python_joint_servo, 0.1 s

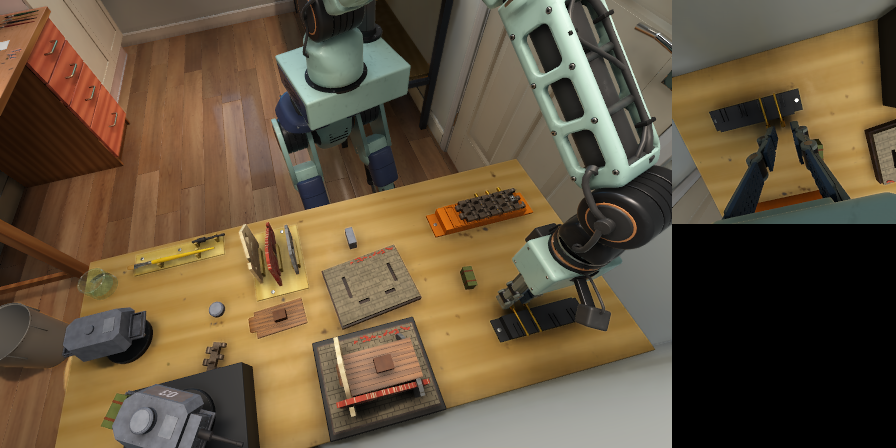R joints -6 51 0 75 -1 55 17, 632 63 52, 0 -1 -100, -19 -98 1, 26. Torso joints 349. Base. Camera 677 -258 619, -49 15 -86, 42 90 -8
arm.servo_j([-0.109, 0.882, 0.000, 1.307, -0.009, 0.953, 0.304])
arm.gripper.move(0.026)
torso.move(0.349)
base.move(0.000, 0.000, 0.000)

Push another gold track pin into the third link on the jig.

arm.servo_j([-0.109, 0.884, 0.000, 1.308, -0.009, 0.949, 0.304])
